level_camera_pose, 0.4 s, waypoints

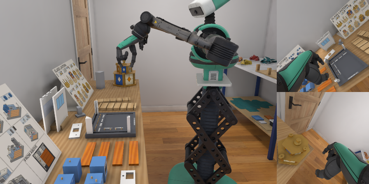R 20 195 1852, -2 100 1, -17 -1 99, 40, tips 15 9 124, 15 84 125, 6 44 74, -10 40 66, -22 38 59. L -59 180 1013, 1 100 0, 100 -1 -7, 19, tips 15 -23 124, 15 -70 125, 7 -44 74, -10 -40 66, -21 -39 59. Base. Camera 513, -1 30 96, 100 2 0
R505549713498600501483499599040t500500500i500500500m500500500r500500500l500500500 L485545503501600500600499493019t500500500i500500500m500500500r500500500l500500500 B500500500

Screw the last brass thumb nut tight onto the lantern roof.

R513543708500600500483500599040 Li500501500
